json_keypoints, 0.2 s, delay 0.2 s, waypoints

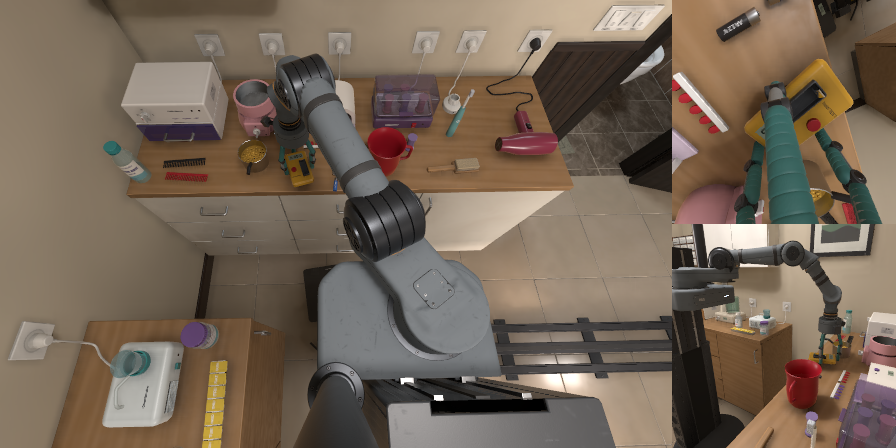R 605 289 41, 0 1 -100, -96 -29 -1, 88. Base. Camera -1 167 903, 40 -1 -92, -2 -100 0
{"arm": {"points": [604.6, 287.4, 161.0, 656.7, 304.4, 41.5, 553.6, 273.7, 40.5]}, "base": [0.0, 0.0, 0.000]}

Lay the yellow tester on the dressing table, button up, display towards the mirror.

{"arm": {"points": [611.9, 287.7, 144.3, 661.0, 289.3, 24.8, 565.1, 289.1, 23.9]}, "base": [0.0, -0.5, 0.000]}
